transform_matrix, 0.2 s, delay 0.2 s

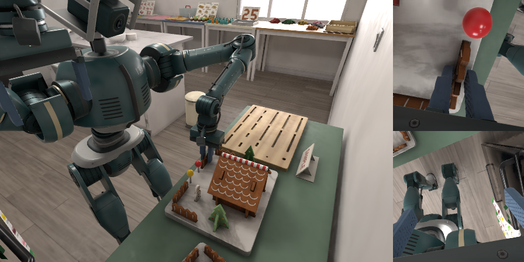R 270 -239 393, 0 0 -100, 0 -100 0, 110. L 327 145 41, 0 0 -100, -98 -18 0, 16. Base. Camera 700 -355 573, -54 64 -55, 77 64 -1
right matrix: 1.000 -0.001 0.000 0.270 -0.001 -1.000 0.001 -0.239 0.000 -0.001 -1.000 0.393; gripper: 0.110
left matrix: 0.180 -0.984 0.001 0.327 -0.984 -0.180 -0.005 0.145 0.005 0.000 -1.000 0.041; gripper: 0.016
base: 0.000 0.000 0.000

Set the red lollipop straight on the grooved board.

left matrix: 0.180 -0.984 0.001 0.327 -0.984 -0.180 -0.005 0.145 0.005 0.000 -1.000 0.069; gripper: 0.055
